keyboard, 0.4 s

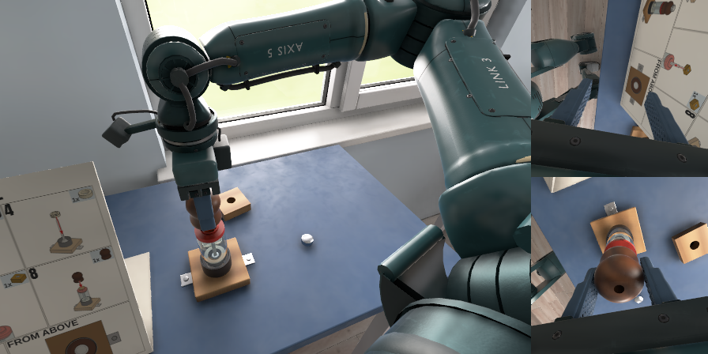R -92 288 274, -1 100 0, -27 -1 96, 51. L -287 284 67, 1 100 -1, -30 1 96, 66. Base. Head -35 40. Camera 467, 0 64 77, 100 0 0

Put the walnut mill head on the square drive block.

R> d1 f2 e8 x8
